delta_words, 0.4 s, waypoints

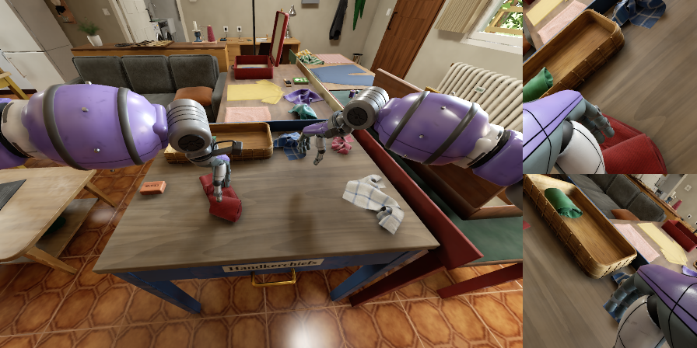R 155 358 444, 0 100 0, -50 0 87, 52, tips 15 13 124, 21 80 125, 4 81 125, -13 81 121. L -108 371 309, -2 96 -29, -4 -29 -96, 54, tips 15 -12 124, 20 -82 126, 4 -82 125, -13 -82 122. Base. Head -5 45. Camera 1266, 0 71 71, 100 0 0

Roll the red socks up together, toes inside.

R right 0 cw 1 open 1t500500500i500500500r500500501 L up 4 near 13 tipaway 12 tipright 1 open 1t500500500m500500501r500500500 B500500500 E500501
